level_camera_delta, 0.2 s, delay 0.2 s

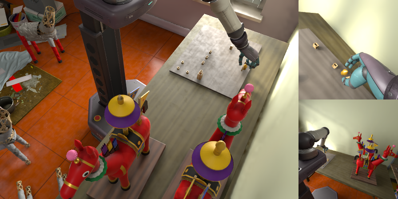R 518 948 905, 0 100 0, 95 0 -31, 37, tips 14 21 125, 24 73 126, 6 73 126, -10 40 66, -21 39 60. Base. Camera 1672, 0 81 58, 100 0 0

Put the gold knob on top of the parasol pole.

R499508500500499500501t500499500r500500500l500500500 B500500500
